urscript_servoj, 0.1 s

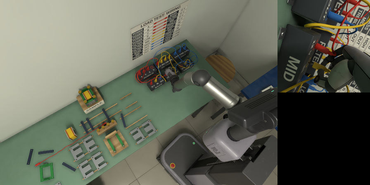R joints 109 -9 -2 94 42 57 -74, 588 -238 69, 29 -82 -48, 95 28 10, 2, tips 14 28 90, 16 47 92, 5 38 53, -8 36 47. Torso joints 797. Base. Camera 223 450 1329, 29 -28 -92, -68 -73 1
servoj([1.8943, -0.1503, -0.0329, 1.6397, 0.7378, 0.9965, -1.2834])
rq_move(249)
set_thumb([0.014, 0.028, 0.090])
set_index([0.016, 0.047, 0.092])
set_middle([0.005, 0.038, 0.053])
set_ring([-0.008, 0.036, 0.047])
set_torso([0.797])
set_base([0.000, 0.000, 0.0000])

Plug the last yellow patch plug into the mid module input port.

servoj([1.8828, -0.1499, -0.0345, 1.6324, 0.7361, 0.9977, -1.2815])
rq_move(255)
set_thumb([0.015, 0.033, 0.088])
set_index([0.016, 0.041, 0.090])
